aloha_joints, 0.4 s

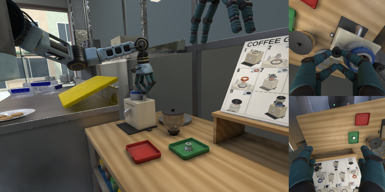R joints 98 12 -74 57 -93 109 136, 564 -78 389, 0 0 -100, 0 100 0, 112, tips 19 -66 131, 19 66 131, -19 66 131, -19 -66 131. L joints 57 50 -47 77 -118 98 138, 555 377 205, 7 4 -100, -52 85 0, 18, tips 19 17 131, 19 -18 131, -19 -5 126, -19 7 127. Torso joints 738. Base. Camera 256 -387 324, 35 92 -18, 93 -36 -6
[1.000, 0.867, -0.816, 1.351, -2.057, 1.713, 2.412, 0.17, 0.019, 0.017, 0.131, 0.019, -0.018, 0.131, -0.019, -0.005, 0.126, -0.019, 0.007, 0.127, 1.716, 0.204, -1.297, 0.989, -1.619, 1.902, 2.367, 1.00, 0.019, -0.066, 0.131, 0.019, 0.066, 0.131, -0.019, 0.066, 0.131, -0.019, -0.066, 0.131, 0.738, 0.000, 0.000, 0.000]

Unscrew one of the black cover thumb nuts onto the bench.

[1.016, 0.873, -0.839, 1.346, -2.023, 1.688, 2.105, 0.18, 0.019, 0.019, 0.131, 0.019, -0.020, 0.131, -0.019, -0.007, 0.126, -0.019, 0.009, 0.127, 1.716, 0.203, -1.297, 0.986, -1.619, 1.902, 2.366, 1.00, 0.019, -0.066, 0.131, 0.019, 0.066, 0.131, -0.019, 0.066, 0.131, -0.019, -0.066, 0.131, 0.738, 0.000, 0.000, 0.000]
